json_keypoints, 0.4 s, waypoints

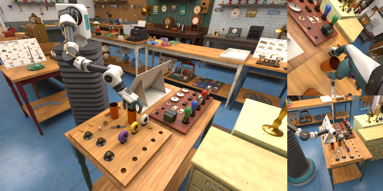R 450 -636 93, -1 0 -100, 94 -34 -1, 72, tips 15 3 124, 24 91 125, 7 90 125, -10 40 66, -21 39 60. Base. Camera 495 -1321 597, 3 86 -51, 100 -2 1
{"arm": {"points": [451.0, -635.8, 212.8, 406.8, -619.8, 93.2, 493.5, -651.3, 92.5], "thumb": [15.0, 3.1, 124.0], "index": [24.2, 90.5, 125.0], "middle": [6.6, 90.1, 124.9], "ring": [-10.1, 40.3, 65.8], "little": [-21.1, 39.4, 59.7]}, "base": [0.0, 0.0, 0.000]}

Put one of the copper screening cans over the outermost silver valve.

{"arm": {"points": [450.3, -635.3, 204.7, 407.8, -620.2, 84.9, 491.3, -650.6, 84.4], "thumb": [15.0, 6.9, 123.9], "index": [24.2, 87.1, 125.0], "middle": [6.6, 87.7, 124.9], "little": [-20.8, 39.4, 59.8]}, "base": [-0.1, 0.0, 0.000]}
